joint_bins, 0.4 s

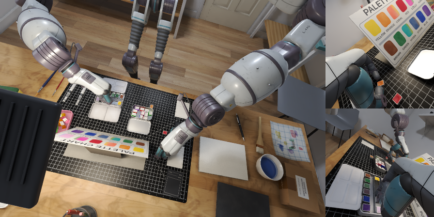R joints 58 39 -43 109 75 -61 -36, 628 -38 23, 4 20 -98, 22 95 20, 0, tips 30 54 100, 26 60 154, 8 54 93. L joints 118 55 -121 99 60 -22 43, 759 256 7, -1 -11 -99, -92 40 -4, 9, tips 24 -37 133, 26 -79 135, 9 -54 93. Torso joints 423. Base. Camera 948 177 654, -49 5 -87, -21 96 17

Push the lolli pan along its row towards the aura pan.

128 129 129 128 129 128 127 0 128 128 128 128 128 128 128 128 128 128 128 128 128 128 128 128 20 128 128 128 128 128 128 128 128 128 128 128 128 128
